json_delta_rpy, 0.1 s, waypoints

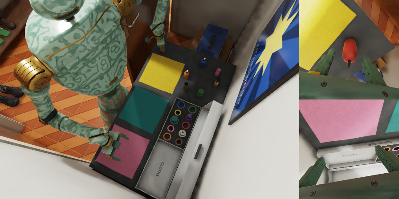R 379 -218 162, 44 18 -88, -38 92 -1, 110. L 76 475 64, 12 12 -98, -72 69 0, 60. Base. Camera 635 -207 1299, -27 24 -93, 75 66 -5

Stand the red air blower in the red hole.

{"right": {"position": {"x": 0.1, "y": -0.1, "z": -0.1}, "rotation": {"roll": -0.1, "pitch": 0.2, "yaw": -0.1}}, "left": {"position": {"x": 0.1, "y": -0.8, "z": -16.3}, "rotation": {"roll": 0.1, "pitch": 0.0, "yaw": -0.5}}, "base": {"forward": 0.4, "left": 0.1, "turn_left": 0.0}}
